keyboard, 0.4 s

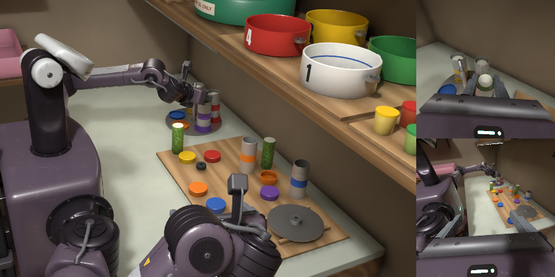R 30 500 621, -21 36 91, 98 0 22, 110. L 23 691 1494, 51 43 75, 83 0 -56, 35. Base. Camera 827, 3 50 87, 100 -5 0

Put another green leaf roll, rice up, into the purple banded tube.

L> r1 z13
